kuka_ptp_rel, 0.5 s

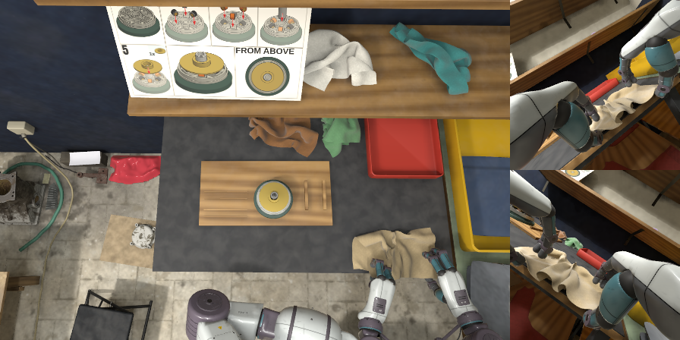R joints 48 66 -64 135 -19 -46 80, 559 -161 27, 46 17 -87, 82 28 49, 64, tips 21 16 153, 30 100 155, 6 100 154. L joints 61 39 -89 136 -34 -92 84, 510 3 29, 55 -4 -84, -84 6 -55, 22, tips 21 -36 153, 30 -78 154, 6 -80 154. Torso joints 452. Base. Camera 458 383 1209, 25 5 -97, 19 -98 0

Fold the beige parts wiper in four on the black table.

R: PTP_REL {A1 1.30, A2 0.63, A3 -0.52, A4 0.86, A5 1.14, A6 -0.51, A7 -0.17}
R: GRIP(64.4)
L: PTP_REL {A1 0.16, A2 -0.02, A3 -1.12, A4 0.05, A5 -0.59, A6 -0.51, A7 0.63}
L: GRIP(9.8)
L: SET_thumb({thumb_x 0.5, thumb_y -4.7, thumb_z 0.2})
L: SET_index({index_x 0.0, index_y 6.5, index_z 0.1})
L: SET_middle({middle_x 0.0, middle_y 8.8, middle_z 0.1})
